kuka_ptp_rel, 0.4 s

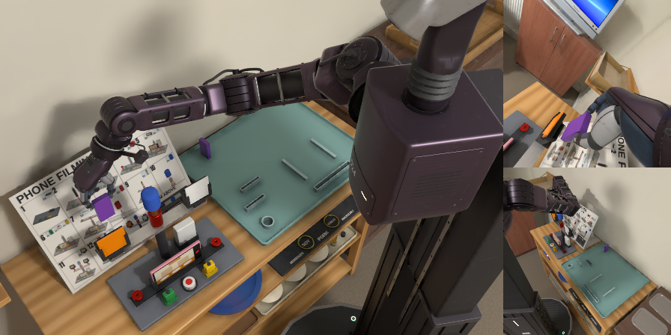R joints 47 35 -37 79 55 -67 -8, 606 -188 333, 0 0 -100, 87 49 0, 20, tips 11 16 104, 12 59 105, 6 37 53, -9 36 47, -18 35 43. Torso joints 876. Base. Camera 383 498 1184, -10 -64 -76, -99 16 -1

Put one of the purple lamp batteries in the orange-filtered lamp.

PTP_REL {A1 0.37, A2 -3.56, A3 -0.77, A4 -8.66, A5 1.41, A6 4.20, A7 -6.49}
GRIP(4.4)
SET_base({forward 0.0, left 0.1, turn_left -0.04})
